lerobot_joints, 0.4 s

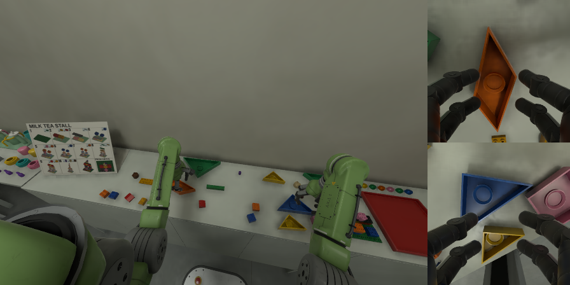R joints 20 -28 92 51 115 155 -144, 439 -327 114, 0 0 -100, -53 -85 0, 44, tips 18 -30 146, 18 30 146, -18 29 146, -18 -29 146. L joints 8 -30 88 53 58 -145 43, 453 248 80, 0 -1 -100, -99 12 0, 42, tips 19 29 146, 18 -29 146, -18 -29 147, -18 28 146. Torso joints 732. Base. Camera 113 15 723, 71 13 -70, 18 -98 0
{"right_j1.pos": 20.1, "right_j2.pos": -27.6, "right_j3.pos": 91.9, "right_j4.pos": 50.8, "right_j5.pos": 114.5, "right_j6.pos": 154.6, "right_j7.pos": -143.9, "right_grip.pos": 35, "right_thumb_x.pos": 18.1, "right_thumb_y.pos": -29.9, "right_thumb_z.pos": 146.0, "right_index_x.pos": 18.4, "right_index_y.pos": 30.0, "right_index_z.pos": 146.5, "right_middle_x.pos": -18.4, "right_middle_y.pos": 29.1, "right_middle_z.pos": 146.4, "right_ring_x.pos": -18.4, "right_ring_y.pos": -29.2, "right_ring_z.pos": 146.2, "left_j1.pos": 8.0, "left_j2.pos": -30.3, "left_j3.pos": 88.5, "left_j4.pos": 53.0, "left_j5.pos": 57.8, "left_j6.pos": -144.6, "left_j7.pos": 42.7, "left_grip.pos": 33, "left_thumb_x.pos": 18.6, "left_thumb_y.pos": 28.9, "left_thumb_z.pos": 146.3, "left_index_x.pos": 18.4, "left_index_y.pos": -29.2, "left_index_z.pos": 146.4, "left_middle_x.pos": -18.4, "left_middle_y.pos": -28.9, "left_middle_z.pos": 146.6, "left_ring_x.pos": -18.4, "left_ring_y.pos": 28.1, "left_ring_z.pos": 146.1, "t1.pos": 732.4, "forward.pos": 0.0, "left.pos": 0.0, "turn_left.pos": 0.0}

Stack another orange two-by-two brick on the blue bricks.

{"right_j1.pos": 20.1, "right_j2.pos": -27.7, "right_j3.pos": 92.0, "right_j4.pos": 50.8, "right_j5.pos": 114.4, "right_j6.pos": 154.6, "right_j7.pos": -144.0, "right_grip.pos": 35, "right_thumb_x.pos": 18.1, "right_thumb_y.pos": -29.7, "right_thumb_z.pos": 146.0, "right_index_x.pos": 18.4, "right_index_y.pos": 29.8, "right_index_z.pos": 146.5, "right_middle_x.pos": -18.4, "right_middle_y.pos": 28.6, "right_middle_z.pos": 146.4, "right_ring_x.pos": -18.4, "right_ring_y.pos": -29.5, "right_ring_z.pos": 146.3, "left_j1.pos": 22.5, "left_j2.pos": -13.6, "left_j3.pos": 77.7, "left_j4.pos": 46.6, "left_j5.pos": 55.9, "left_j6.pos": -142.6, "left_j7.pos": 23.7, "left_grip.pos": 34, "left_thumb_x.pos": 18.7, "left_thumb_y.pos": 28.9, "left_thumb_z.pos": 146.2, "left_index_x.pos": 18.4, "left_index_y.pos": -29.0, "left_index_z.pos": 146.4, "left_middle_x.pos": -18.4, "left_middle_y.pos": -29.2, "left_middle_z.pos": 146.6, "left_ring_x.pos": -18.4, "left_ring_y.pos": 28.4, "left_ring_z.pos": 146.2, "t1.pos": 732.4, "forward.pos": 0.0, "left.pos": -0.2, "turn_left.pos": 0.0}
